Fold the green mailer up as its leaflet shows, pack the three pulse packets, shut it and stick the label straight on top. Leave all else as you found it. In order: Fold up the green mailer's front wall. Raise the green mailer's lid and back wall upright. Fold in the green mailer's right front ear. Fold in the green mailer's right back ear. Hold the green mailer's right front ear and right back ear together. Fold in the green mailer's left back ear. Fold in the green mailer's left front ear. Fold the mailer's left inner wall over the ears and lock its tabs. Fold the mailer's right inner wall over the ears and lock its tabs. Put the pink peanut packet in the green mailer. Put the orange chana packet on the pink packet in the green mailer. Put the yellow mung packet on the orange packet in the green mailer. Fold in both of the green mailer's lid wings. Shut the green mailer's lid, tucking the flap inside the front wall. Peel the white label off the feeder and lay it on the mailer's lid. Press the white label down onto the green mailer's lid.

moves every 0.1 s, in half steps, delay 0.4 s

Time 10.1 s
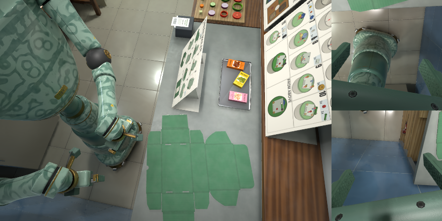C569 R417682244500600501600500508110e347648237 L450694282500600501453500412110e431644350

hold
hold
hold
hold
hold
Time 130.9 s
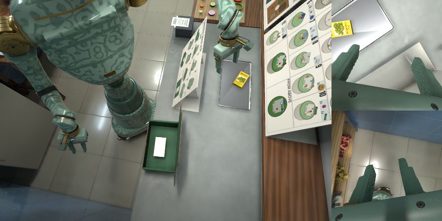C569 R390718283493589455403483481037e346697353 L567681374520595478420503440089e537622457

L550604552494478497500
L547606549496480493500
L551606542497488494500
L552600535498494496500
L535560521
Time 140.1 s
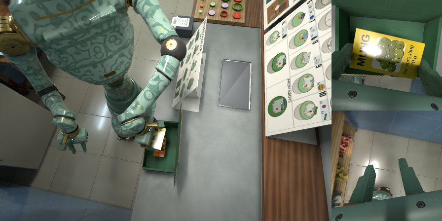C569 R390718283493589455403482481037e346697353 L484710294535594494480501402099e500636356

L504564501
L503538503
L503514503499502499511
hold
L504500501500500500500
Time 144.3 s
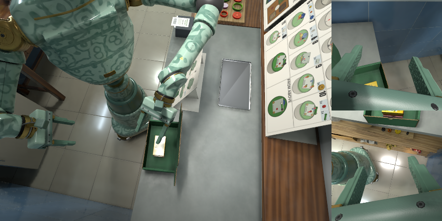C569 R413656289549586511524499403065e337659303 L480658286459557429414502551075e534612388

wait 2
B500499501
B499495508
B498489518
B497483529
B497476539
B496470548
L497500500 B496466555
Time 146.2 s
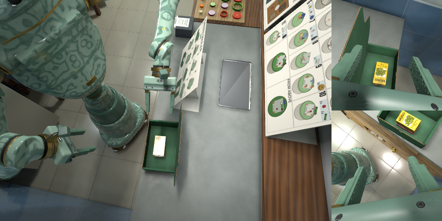C569 R431656283538586533567499426065e357659258 L491658311498557418400502503075e489613427

B495459566
B495464560
B496469552
B497474542
B497479533
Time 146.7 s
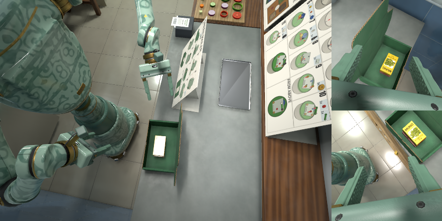C569 R441657282527586542585499447065e377659239 L491658326521557421403502476075e458613438

B498485523
B499493512
hold
hold
hold
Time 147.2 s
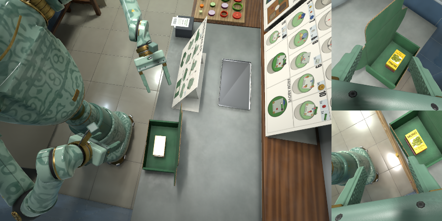C569 R447657284521586546592499460065e390659231 L490658334532557425408502462075e441613440

hold
hold
hold
hold
R500502500e495492489 L500502500e500512502
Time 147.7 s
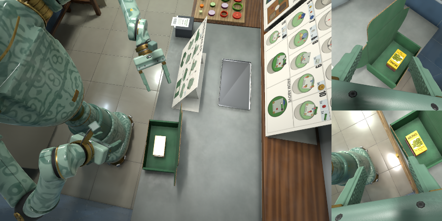C569 R447657284521586546592499461065e391659231 L490658335533557425408502461075e440613440

R500514500e486478466 L500514500e502538504
R500530500e479476453 L500530500e503564506
R500542500e479486455 L500544500e505580507
R500552498e480498464 L500552500e505586507
R500554498e483510472 L500556500e506582505
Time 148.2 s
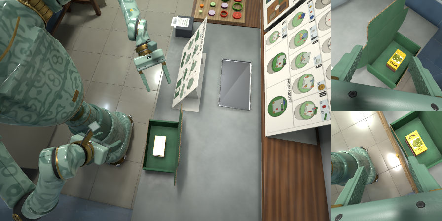C569 R447658284521586546592499461065e389657228 L490659335533557425408502461075e440616440

R498546500e490516481 L500546500e506570503
R498540500e496518485 L500540500e506562503
R498542500e498522486 L498542500e506562503
R500542500e497524488 L498544500e506564503
R500538500e499524490 L500540500e506560503
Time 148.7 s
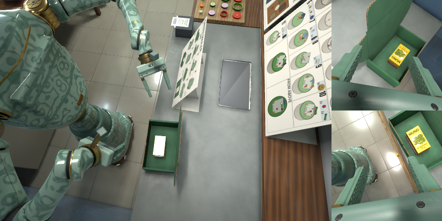C569 R447671284521586546592499461065e385657220 L490672335533557425408502461075e441637442

R498536500e499522490 L500534500e506556503
R498538500e499522490 L498538500e506560503
R498532500e501520490 L498532500e506558503
R498520500e503514490 L498518500e506550503
R498506502e501502494 Le504530500
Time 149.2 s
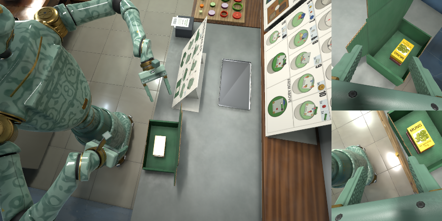C569 R447682284521586546592499461065e384663216 L490684335533557425408502461075e443653443

hold
L498496500
hold
hold
Re502510502
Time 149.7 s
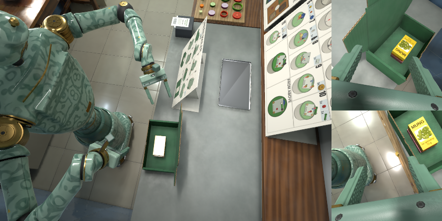C569 R447686284521586546592498461065e385665214 L490688335533557425408502461075e444663443

Re509536511
Re518558522
Re523568531
Re524570537
R498500502e527568543
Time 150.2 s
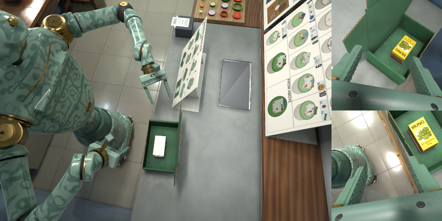C569 R447686284521586546592499461065e386669215 L490688335533557425408502461075e444663443

Re529564547
Re529556547
Re527548547
Re525540545
Re521532543
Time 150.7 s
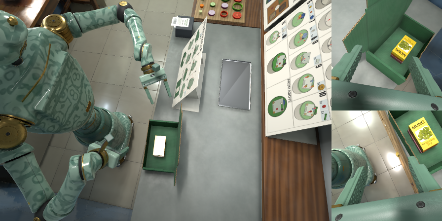C569 R447686284521586546592499461065e392686225 L490688335533557425408502461075e444663443

Re518526536
R500500500
hold
hold
R504500496 L500498500
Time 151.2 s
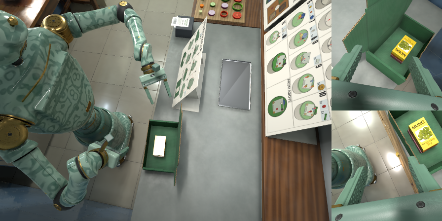C569 R447686284521586546592499461065e396695235 L490688335533557425408502461075e444663443

R535504472 L510500497
R570508445 L523500492
R588510433e524478503 L531500489
R592510430500500500503e530470501 L531500489498500500503
R590510429e536468506 L529498491
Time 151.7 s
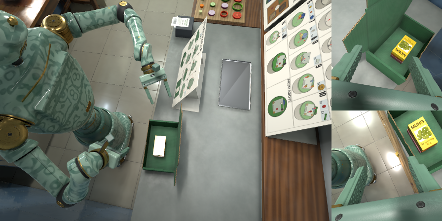C569 R450687282521586546592499461065e398697237 L490688335533557425408502461075e444663442

R590510429498502498500e541466513 L529498491
R592510430e546460519 L531498489500498500500
R592510430e552450526 L529500489
R592510430e557436530 L529498491
R588510435e557422530 L527500493
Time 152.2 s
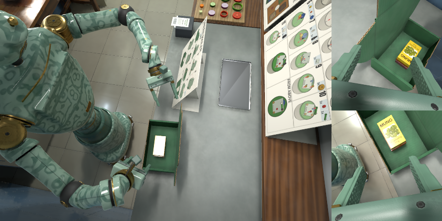C569 R474690264519586547592500461068e407689239 L499688332533557424408501461078e447663437

R571516453e547426531 L523516492
R551522473496502496497 L517532494
R529532495 L506550499
R513540513496502498492 L498562500500500500478
R506546523 L492568501
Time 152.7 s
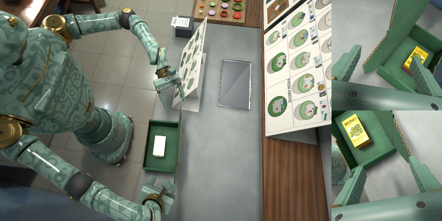C569 R496694248519586547592501462068e422670246 L506689330533557425408501461078e449664431

R503548526498500498467 L488566503500500500460
R498536520500500498500 L488546503500500500469
R491520513 L488526501
hold
hold
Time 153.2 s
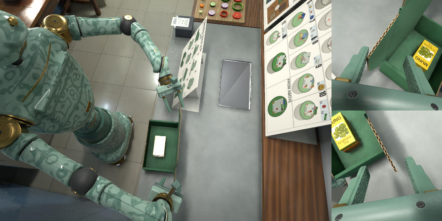C569 R501704251521587545592499461027e423673250 L506705330533557425408501461038e447673430

hold
R498500502500500500475 L498500500498500500475
hold
R498500500
hold
